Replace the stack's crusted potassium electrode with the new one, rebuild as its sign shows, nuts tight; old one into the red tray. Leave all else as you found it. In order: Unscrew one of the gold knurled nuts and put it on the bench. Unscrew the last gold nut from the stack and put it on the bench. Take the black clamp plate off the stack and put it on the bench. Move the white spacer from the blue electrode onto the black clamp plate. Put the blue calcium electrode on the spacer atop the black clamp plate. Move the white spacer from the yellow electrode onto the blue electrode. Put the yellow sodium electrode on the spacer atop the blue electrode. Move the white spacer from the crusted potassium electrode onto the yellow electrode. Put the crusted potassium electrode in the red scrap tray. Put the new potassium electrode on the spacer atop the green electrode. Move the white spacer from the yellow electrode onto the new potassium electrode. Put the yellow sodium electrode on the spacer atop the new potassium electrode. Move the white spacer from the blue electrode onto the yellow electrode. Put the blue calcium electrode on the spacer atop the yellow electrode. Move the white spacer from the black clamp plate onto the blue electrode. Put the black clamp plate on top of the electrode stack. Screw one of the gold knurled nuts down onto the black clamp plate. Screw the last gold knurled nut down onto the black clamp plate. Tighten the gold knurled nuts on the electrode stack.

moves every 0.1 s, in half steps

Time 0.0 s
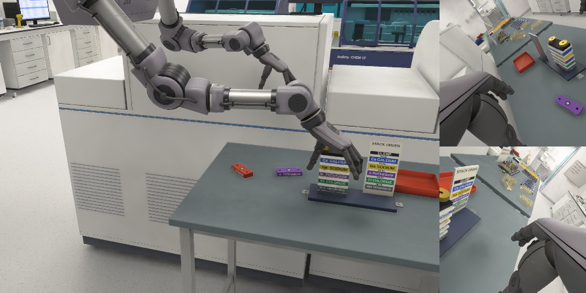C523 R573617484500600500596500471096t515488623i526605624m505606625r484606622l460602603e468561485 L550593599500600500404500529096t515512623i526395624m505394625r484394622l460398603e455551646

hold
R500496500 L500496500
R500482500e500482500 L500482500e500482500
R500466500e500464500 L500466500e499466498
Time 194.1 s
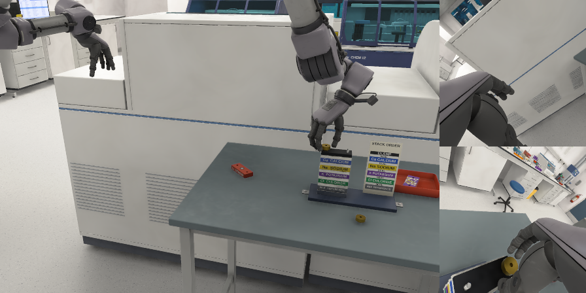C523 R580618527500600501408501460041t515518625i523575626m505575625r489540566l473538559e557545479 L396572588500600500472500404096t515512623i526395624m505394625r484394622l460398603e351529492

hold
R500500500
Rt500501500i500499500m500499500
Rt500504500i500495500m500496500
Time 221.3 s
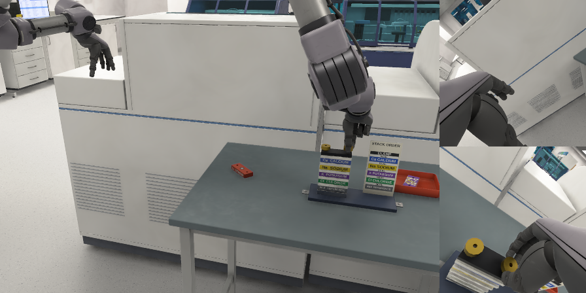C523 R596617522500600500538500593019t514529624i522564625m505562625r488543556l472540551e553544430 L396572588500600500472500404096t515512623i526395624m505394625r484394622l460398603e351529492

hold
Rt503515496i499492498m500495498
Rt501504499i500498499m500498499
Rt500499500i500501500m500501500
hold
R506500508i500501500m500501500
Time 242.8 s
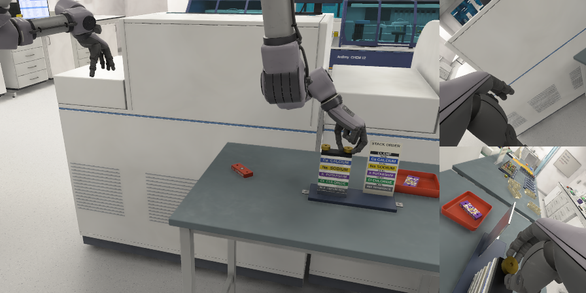C523 R596619523499600499593500463024t509527624i522568625m505565625r488543556l472540551e534554464 L396572588500600500472500404096t515512623i526395624m505394625r484394622l460398603e351529492

R500498500502412499500t505490500i501509500m500512500r500497506l501498505
R499500498502430499500r500497506l501498506
R498500501501454502500t503497500i500503500m500504500r500498506l500499505
R500500503501476502500r500500505l500500504
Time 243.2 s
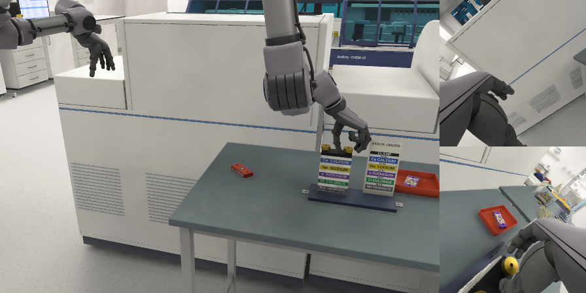C523 R595618523500600499600500506041t514519624i523575625m505575625r489540563l473538558e534554450 L397572588500600500472500404096t515512623i526395624m505394625r484394622l460398603e351529492

R500500500t502500501
R499500498502498499500
hold
hold
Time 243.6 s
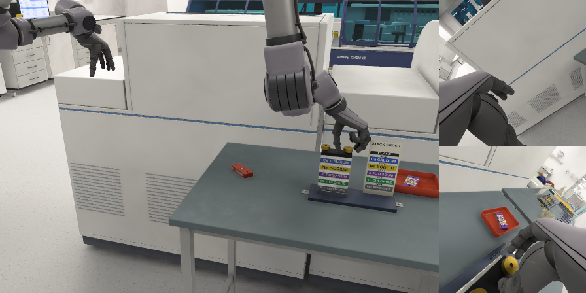C523 R595618523500600500600500508041t515519625i523575625m505575625r489540566l473538559e534553449 L397572588500600500472500404096t515512623i526395624m505394625r484394622l460398603e351529492

Rt500502500i500498500m500499501
Rt500506500i500495500m500496501
Rt500509500i499492500m500492500
R500500500500502500500t500511500i499490500m500490500
R500500500500504500500t500505500i500495500m500494500
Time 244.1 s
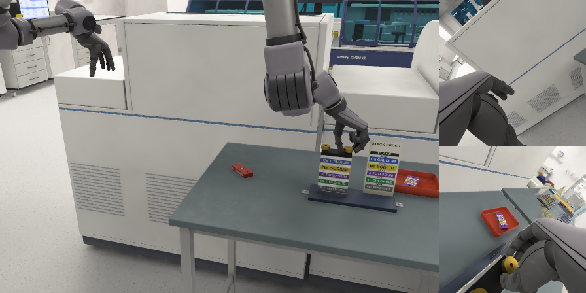C523 R595618523500600500600500507024t515527625i522567626m505567626r489540566l473538559e534553449 L397572588500600500472500404096t515512623i526395624m505394625r484394622l460398603e351529492

R501500502500512500500i500498500
R501500502498540501500t502518494i499491497m500492496r500500499l500500499
R500502500498572501500t504535485i499483494m500484492r500500497l500500497
R503500500500598500500t505540480i498479492m500482491
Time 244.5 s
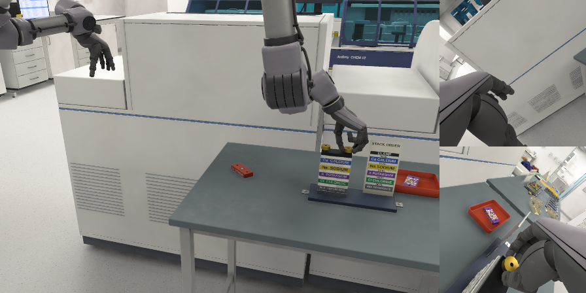C523 R595619523499600500598501479018t513530624i522565625m505564625r489541565l473538558e534554456 L396572588500600500472500404096t515512623i526395624m505394625r484394622l460398603e351529492

R504498499499608498500t507537482i498481492m500484492r500500497l500500498
R504498499497596500500t510536483i498480493m500483493r500500497l500500498
R502498499497574500500t514532486i499484495m500484494l500500498
R500498497498542501500t518528489i499487496m500487495r500500497l500500498
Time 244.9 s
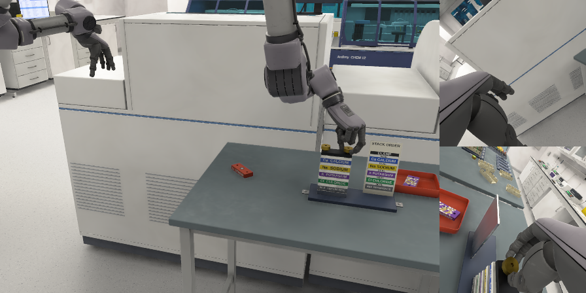C523 R596619522500600500565500424015t504532623i522563625m505562624r489541561l473538555e537552474 L397572588500600500472500404096t515512623i526395624m505394625r484394622l460398603e351529492

Rt519522493i499489497m500491497l500501498
Rt515515495i499491497m500500499r500501497l500501498
R510496508t513511497i499493498m500503501l500501498
R510496508t508507499i499495499
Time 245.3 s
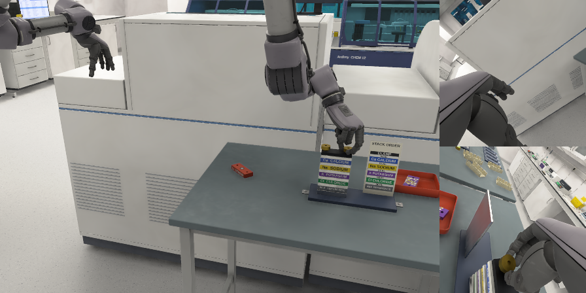C523 R594619522499600499559500420015t510532623i522565626m505560623r488541557l473539553e538552475 L396572587500600500472500404096t515512623i526395624m505394625r484394622l460398603e351529492

Rt502503500i500498500m500499501r500499501l500500501
Rt500501500i500499500m500498499
Rt500501500i500500499m500499499
Rt501500499
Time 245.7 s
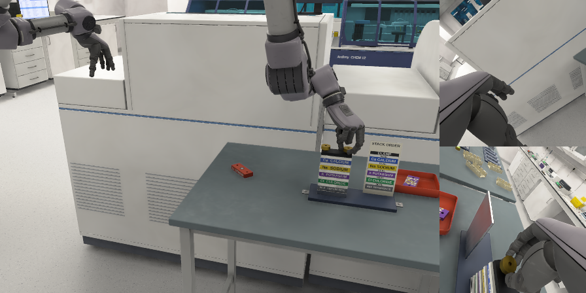C523 R595619522499600499559500419018t507530624i522566626m505560624r488540558l473539553e538552475 L396572588500600500472500404096t515512623i526395624m505394625r484394622l460398603e351529492

Ri500501500m500500499
R505496504502498499500t502499499i500503500m500502499
R505488504502492499500t504494500i501506500m500507500r500500503l500499502
R504476502502484499500t506490501i501508500m500512501r500500505l500499504
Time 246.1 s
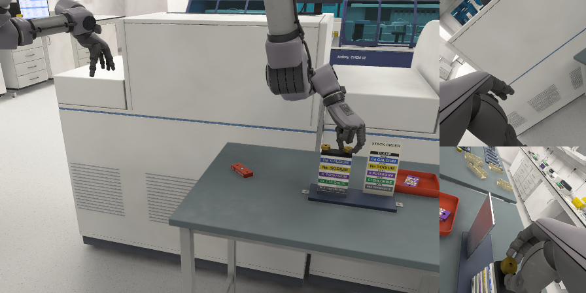C523 R596618523499600500561500421025t510527623i522569625m505565624r489540559l473539554e538552475 L396572588500600500472500404096t515512623i526395624m505394625r484394622l460398603e351529492

R502458499500470500500t506488501i501510500m500516501r500500505l500499504
R498446494500454500500t503491501i501509500m500512501r500500504l500500503
R495442486500434500500i500505500m500505501r500500503l500500502
R493442476500416500500i500501500
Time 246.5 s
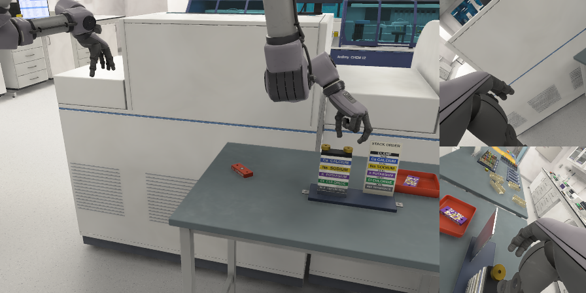C523 R596607522500600500583500444050t515515624i523580625m505580625r489540565l473538558e536554463 L397572588500600500472500404096t515512623i526395624m505394625r484394622l460398603e351529492

R490444468500408500500
R490444465500406500500
R491454470500416500500
R493466476502430499500
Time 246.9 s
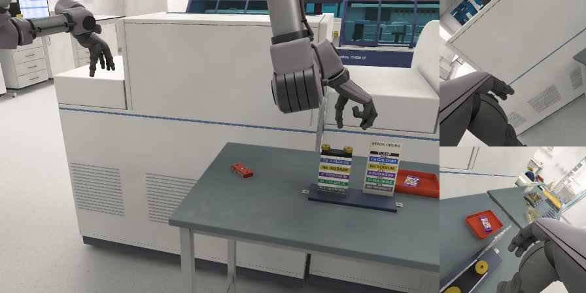C523 R594596515500600499600500505050t515514625i523580625m505579626r489540566l473538559e538551438 L397572588500600500472500404096t515512623i526395624m505394625r484394622l460398603e351529492

R494486485503452500500
R496504491501474502500
R498508497
hold
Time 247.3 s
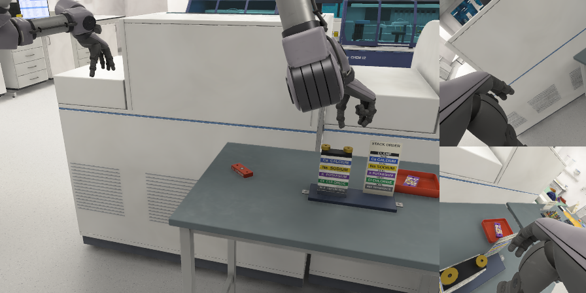C523 R592595513500600500596500528050t515514625i523580625m505579626r489540566l473538559e542546428 L397572588500600500472500404096t515512623i526395624m505394625r484394622l460398603e351529492

hold
hold
hold
hold
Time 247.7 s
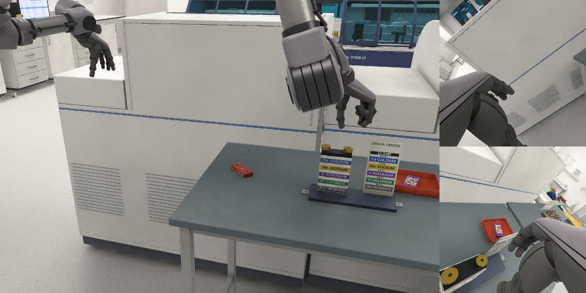C523 R592595513500600500596500528050t515514625i523580625m505579626r489540566l473538559e542546428 L397572588500600500472500404096t515512623i526395624m505394625r484394622l460398603e351529492

hold
hold
hold
hold
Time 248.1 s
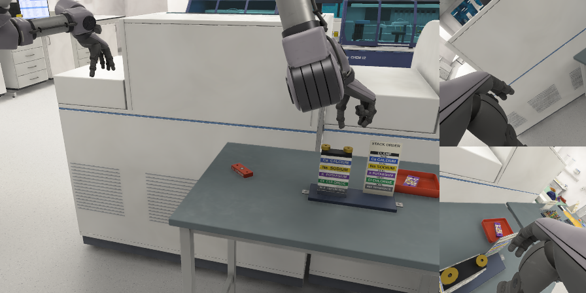C523 R593595513500600500596500528050t515514625i523580625m505579626r489540566l473538559e542546428 L397572588500600500472500404096t515512623i526395624m505394625r484394622l460398603e351529492

done
